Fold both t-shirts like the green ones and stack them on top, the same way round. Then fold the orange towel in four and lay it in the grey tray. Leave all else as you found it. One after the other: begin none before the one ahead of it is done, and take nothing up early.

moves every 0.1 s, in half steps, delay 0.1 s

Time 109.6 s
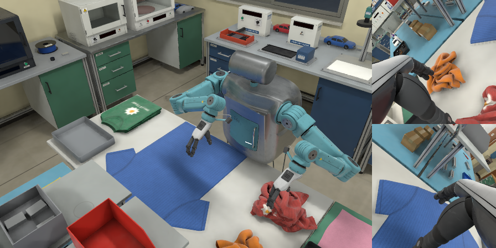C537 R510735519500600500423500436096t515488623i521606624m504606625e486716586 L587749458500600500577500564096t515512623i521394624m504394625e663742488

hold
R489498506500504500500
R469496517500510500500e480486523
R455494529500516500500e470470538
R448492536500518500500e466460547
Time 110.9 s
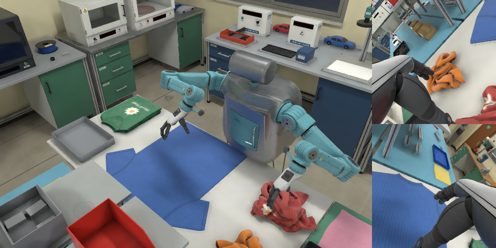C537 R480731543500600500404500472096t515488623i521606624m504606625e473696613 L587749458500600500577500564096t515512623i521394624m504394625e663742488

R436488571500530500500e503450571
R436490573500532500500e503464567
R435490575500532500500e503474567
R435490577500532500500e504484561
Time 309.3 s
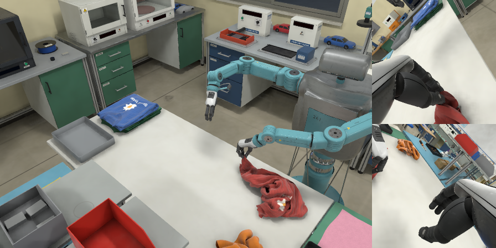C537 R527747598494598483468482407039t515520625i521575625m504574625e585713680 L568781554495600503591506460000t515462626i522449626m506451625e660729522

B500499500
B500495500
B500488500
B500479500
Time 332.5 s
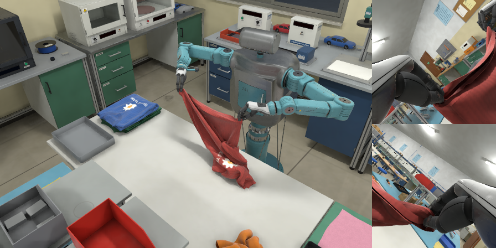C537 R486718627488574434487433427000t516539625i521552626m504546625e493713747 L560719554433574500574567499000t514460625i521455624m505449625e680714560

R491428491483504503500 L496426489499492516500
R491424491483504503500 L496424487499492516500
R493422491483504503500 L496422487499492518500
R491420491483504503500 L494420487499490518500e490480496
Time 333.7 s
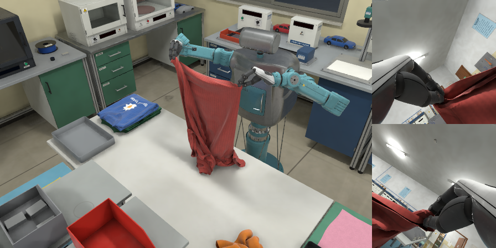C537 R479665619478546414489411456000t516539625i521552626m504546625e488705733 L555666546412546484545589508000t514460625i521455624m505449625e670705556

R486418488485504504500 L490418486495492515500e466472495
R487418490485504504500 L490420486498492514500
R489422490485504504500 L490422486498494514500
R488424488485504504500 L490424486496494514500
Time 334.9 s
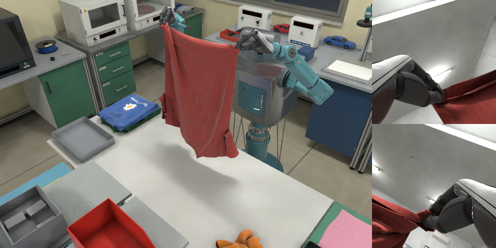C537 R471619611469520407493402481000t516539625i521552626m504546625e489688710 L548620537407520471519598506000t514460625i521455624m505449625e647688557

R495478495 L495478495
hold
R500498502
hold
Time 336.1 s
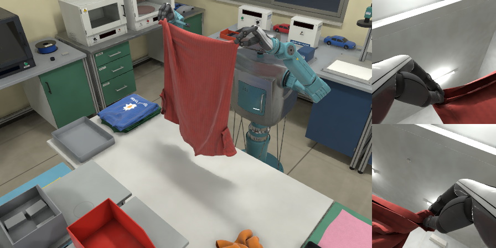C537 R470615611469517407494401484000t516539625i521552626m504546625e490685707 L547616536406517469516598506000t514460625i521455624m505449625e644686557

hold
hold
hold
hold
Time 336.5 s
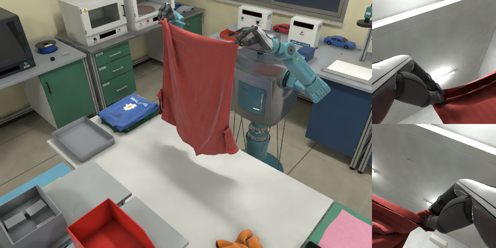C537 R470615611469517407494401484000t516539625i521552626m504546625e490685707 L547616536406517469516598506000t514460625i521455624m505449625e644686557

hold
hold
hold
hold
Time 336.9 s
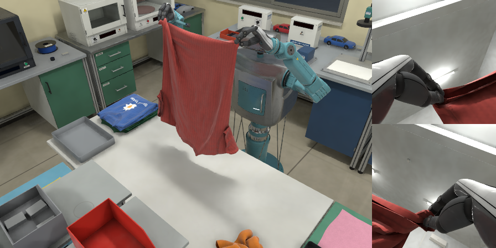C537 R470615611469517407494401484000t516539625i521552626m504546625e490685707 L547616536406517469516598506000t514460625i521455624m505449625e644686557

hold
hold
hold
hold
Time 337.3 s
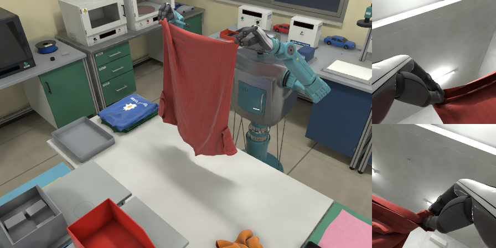C537 R470615611469517407494401484000t516539625i521552626m504546625e490685707 L547616536406517469516598506000t514460625i521455624m505449625e644686557

hold
hold
hold
hold
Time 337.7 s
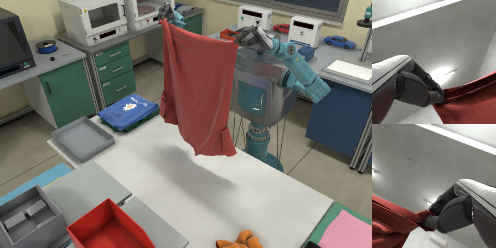C537 R470615611469517407494401484000t516539625i521552626m504546625e490685707 L547616536406517469516598506000t514460625i521455624m505449625e644686557

hold
hold
hold
hold
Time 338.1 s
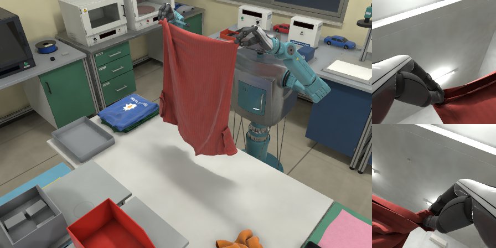C537 R470615611469517407494401484000t516539625i521552626m504546625e490685707 L547616536406517469516598506000t514460625i521455624m505449625e644686557

hold
hold
hold
hold
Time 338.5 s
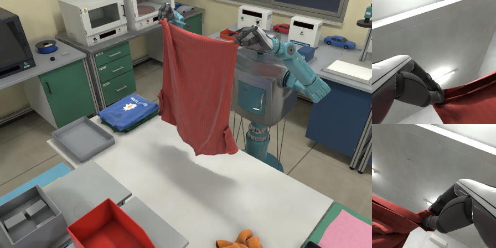C537 R470615611469517407494401484000t516539625i521552626m504546625e490685707 L547616536406517469516598506000t514460625i521455624m505449625e644686557

hold
hold
hold
hold
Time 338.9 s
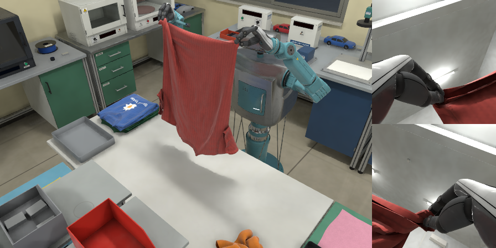C537 R470615611469517407494401484000t516539625i521552626m504546625e490685707 L547616536406517469516598506000t514460625i521455624m505449625e644686557

hold
hold
hold
hold
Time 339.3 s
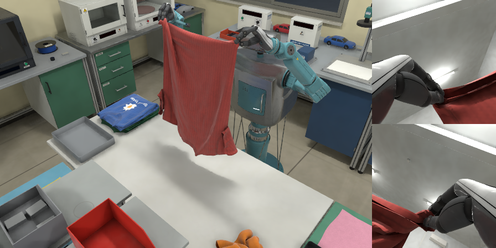C537 R470615611469517407494401484000t516539625i521552626m504546625e490685707 L547616536406517469516598506000t514460625i521455624m505449625e644686557

hold
hold
hold
hold
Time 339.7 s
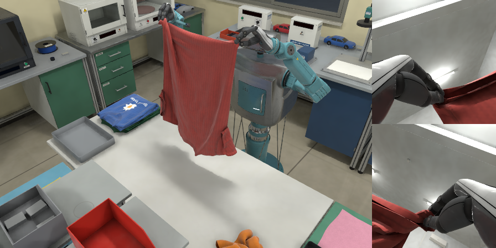C537 R470615611469517407494401484000t516539625i521552626m504546625e490685707 L547616536406517469516598506000t514460625i521455624m505449625e644686557

hold
hold
hold
hold
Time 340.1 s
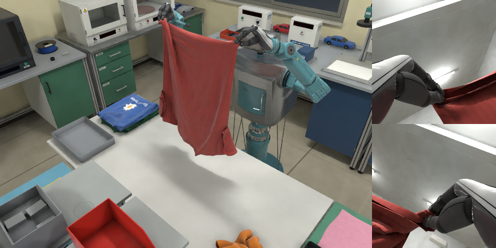C537 R470615611469517407494401484000t516539625i521552626m504546625e490685707 L547616536406517469516598506000t514460625i521455624m505449625e644686557

hold
hold
hold
hold
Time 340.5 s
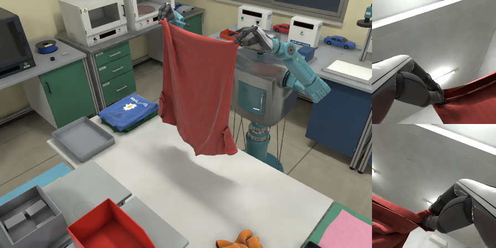C537 R470615611469517407494401484000t516539625i521552626m504546625e490685707 L547616536406517469516598506000t514460625i521455624m505449625e644686557

hold
hold
hold
hold
hold
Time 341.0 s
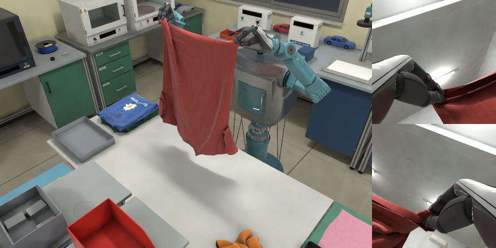C537 R470615611469517407494401484000t516539625i521552626m504546625e490685707 L547616536406517469516598506000t514460625i521455624m505449625e644686557

hold
hold
hold
hold
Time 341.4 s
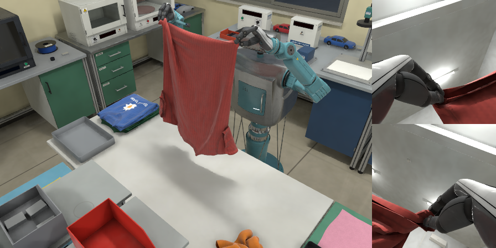C537 R470615611469517407494401484000t516539625i521552626m504546625e490685707 L547616536406517469516598506000t514460625i521455624m505449625e644686557

hold
hold
hold
hold
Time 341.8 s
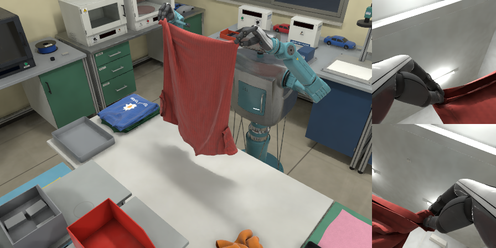C537 R470615611469517407494401484000t516539625i521552626m504546625e490685707 L547616536406517469516598506000t514460625i521455624m505449625e644686557

hold
hold
hold
hold
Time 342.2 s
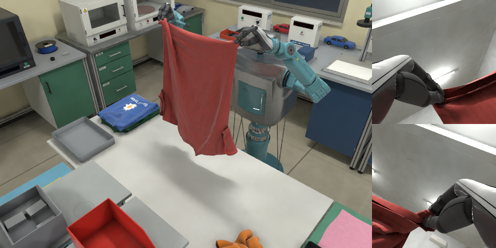C537 R470615611469517407494401484000t516539625i521552626m504546625e490685707 L547616536406517469516598506000t514460625i521455624m505449625e644686557

hold
hold
hold
hold
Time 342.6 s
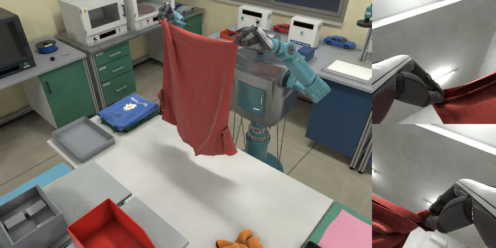C537 R470615611469517407494401484000t516539625i521552626m504546625e490685707 L547616536406517469516598506000t514460625i521455624m505449625e644686557

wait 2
B501500500
B507500500
B519499500
L497502495 B532498500
B543497500
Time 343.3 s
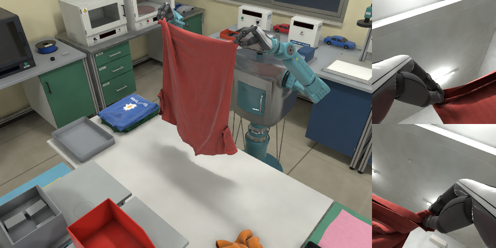C537 R469615609469517407494401484000t516539625i521552626m504546625e487685705 L546615535406517469516599506000t514460625i521455624m505449625e641685555

L495502495 B552497500
B558497500
B562496500
B562496500
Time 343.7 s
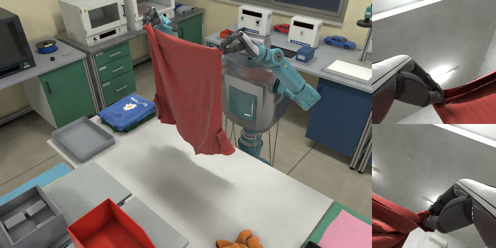C537 R452615594469517407494401484000t516539625i521552626m504546625e471685690 L529615519406517469516598506000t514460625i521455624m505449625e625685540

B560496500
B556496499
B549497499
B539498500
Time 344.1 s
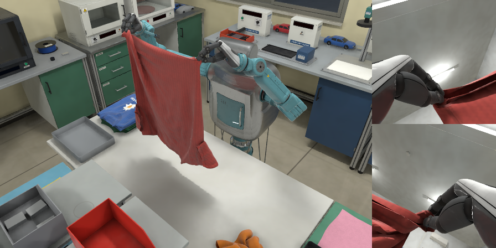C537 R432616575469517407494402484000t516539625i521552626m504546625e451685672 L509616501406517470516598506000t514460625i521455624m505449625e605685522

B528498500
B516499500
hold
hold
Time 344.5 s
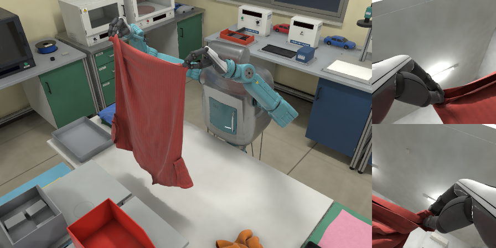C537 R421616566469517407494402484000t516539625i521552626m504546625e441685663 L498616492406518470516598506000t514460625i521455624m505449625e595685513

B500500500
hold
hold
hold
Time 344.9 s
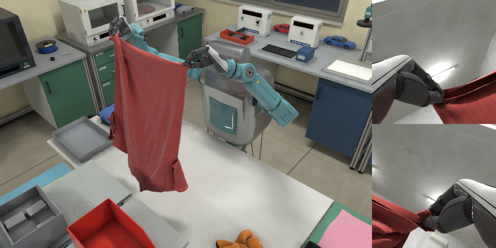C537 R422615567468517407494401484000t516539625i521552626m504546625e441685663 L499616492406517470516598506000t514460625i521455624m505449625e595685513

hold
hold
hold
hold
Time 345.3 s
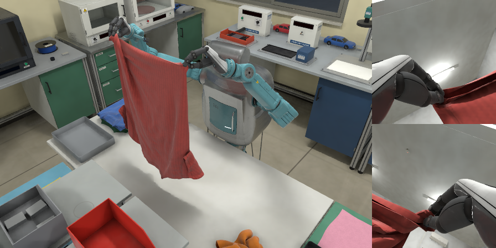C537 R422615567468517407494401484000t516539625i521552626m504546625e441685663 L499616492406517470516598506000t514460625i521455624m505449625e595685513

hold
hold
hold
hold
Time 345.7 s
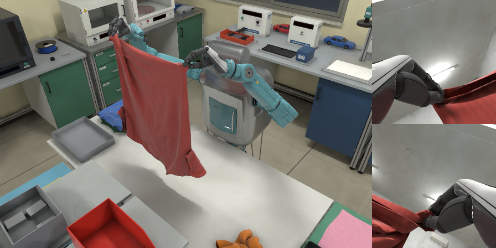C537 R422615566468517407494401484000t516539625i521552626m504546625e441685663 L499616492406517470516598506000t514460625i521455624m505449625e595685513

hold
hold
hold
hold
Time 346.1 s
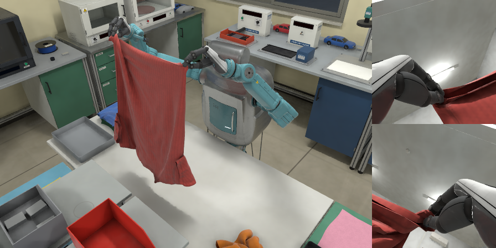C537 R422615566468517407494401484000t516539625i521552626m504546625e441685663 L499616492406517470516598506000t514460625i521455624m505449625e595685513

hold
hold
hold
hold
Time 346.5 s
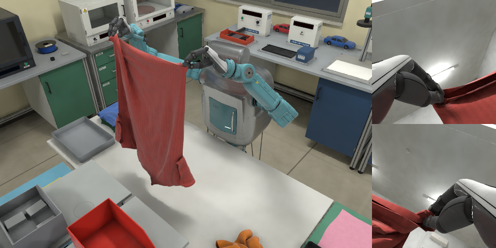C537 R422615566468517407494401484000t516539625i521552626m504546625e441685663 L499616492406517470516598506000t514460625i521455624m505449625e595685513

hold
hold
hold
hold
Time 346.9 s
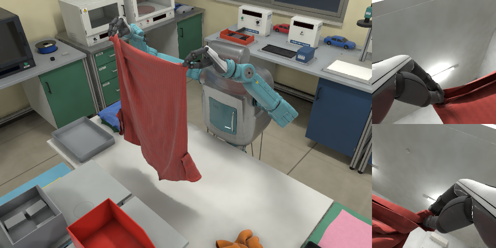C537 R422615566468517407494401484000t516539625i521552626m504546625e441685663 L499616492406517470516598506000t514460625i521455624m505449625e595685513

hold
hold
hold
hold
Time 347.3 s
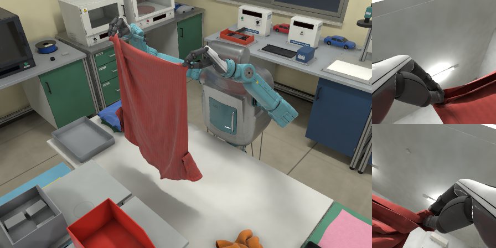C537 R422615566468517407494401484000t516539625i521552626m504546625e441685663 L499616492406517470516598506000t514460625i521455624m505449625e595685513

hold
hold
hold
hold
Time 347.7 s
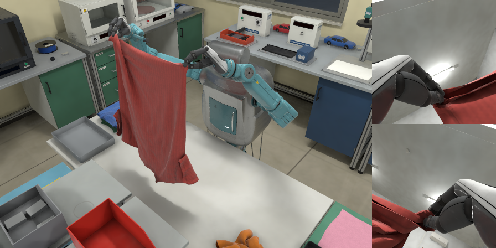C537 R422615566468517407494401484000t516539625i521552626m504546625e441685663 L499616492406517470516598506000t514460625i521455624m505449625e595685513

hold
hold
hold
hold
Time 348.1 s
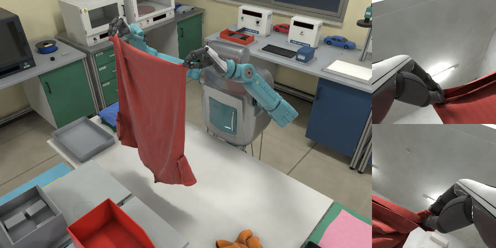C537 R422615566468517407494401484000t516539625i521552626m504546625e441685663 L499616492406517470516598506000t514460625i521455624m505449625e595685513

hold
hold
hold
hold
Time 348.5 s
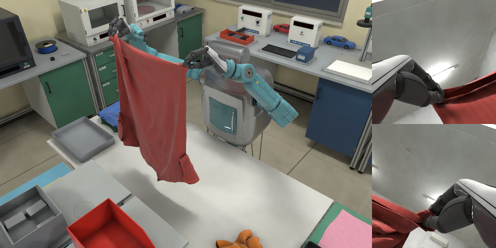C537 R422615566468517407494401484000t516539625i521552626m504546625e441685663 L499616492406517470516598506000t514460625i521455624m505449625e595685513

hold
hold
hold
hold
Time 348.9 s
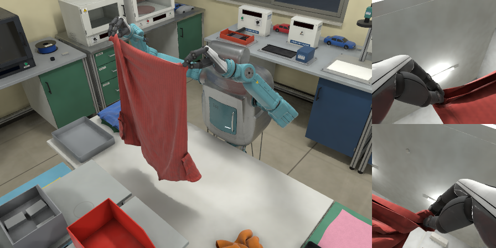C537 R422615566468517407494401484000t516539625i521552626m504546625e441685663 L499616492406517470516598506000t514460625i521455624m505449625e595685513

hold
hold
hold
hold
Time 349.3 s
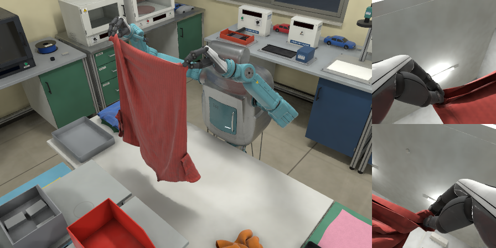C537 R422615566468517407494401484000t516539625i521552626m504546625e441685663 L499616492406517470516598506000t514460625i521455624m505449625e595685513

hold
hold
hold
hold
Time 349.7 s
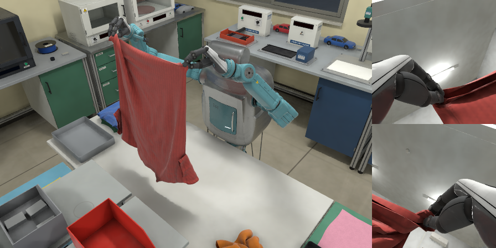C537 R422615566468517407494401484000t516539625i521552626m504546625e441685663 L499616492406517470516598506000t514460625i521455624m505449625e595685513

hold
hold
hold
hold
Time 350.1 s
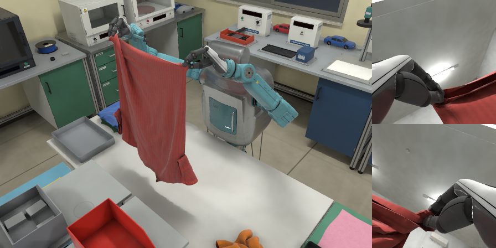C537 R422615566468517407494401484000t516539625i521552626m504546625e441685663 L499616492406517470516598506000t514460625i521455624m505449625e595685513

hold
hold
hold
hold
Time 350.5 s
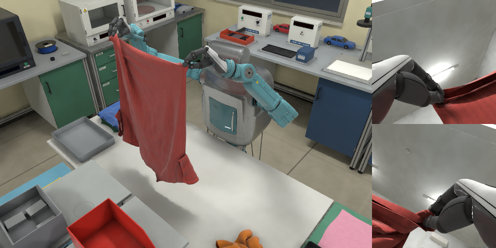C537 R422615566468517407494401484000t516539625i521552626m504546625e441685663 L499616492406517470516598506000t514460625i521455624m505449625e595685513

hold
hold
hold
hold
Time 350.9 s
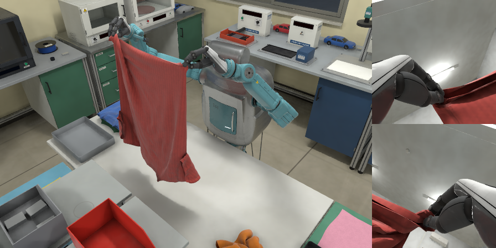C537 R422615566468517407494401484000t516539625i521552626m504546625e441685663 L499616492406517470516598506000t514460625i521455624m505449625e595685513

hold
hold
hold
hold
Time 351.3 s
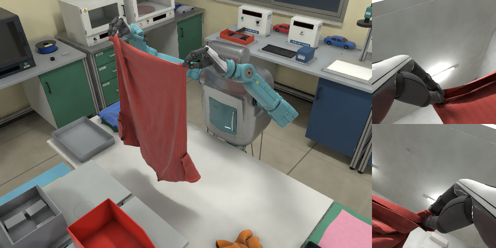C537 R422615566468517407494401484000t516539625i521552626m504546625e441685663 L499616492406517470516598506000t514460625i521455624m505449625e595685513

hold
hold
hold
hold
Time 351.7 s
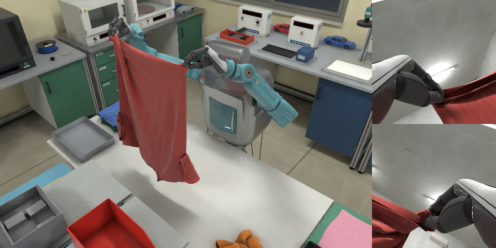C537 R422615566468517407494401484000t516539625i521552626m504546625e441685663 L499616492406517470516598506000t514460625i521455624m505449625e595685513

hold
hold
hold
hold
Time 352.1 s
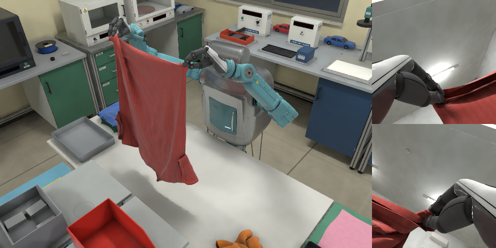C537 R422615566468517407494401484000t516539625i521552626m504546625e441685663 L499616492406517470516598506000t514460625i521455624m505449625e595685513

hold
hold
hold
hold
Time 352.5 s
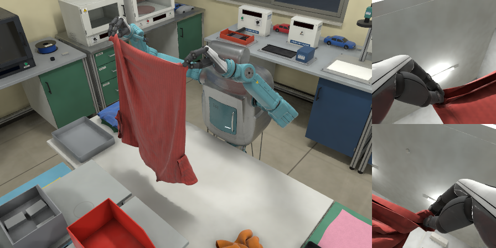C537 R422615566468517407494401484000t516539625i521552626m504546625e441685663 L499616492406517470516598506000t514460625i521455624m505449625e595685513

hold
hold
hold
hold
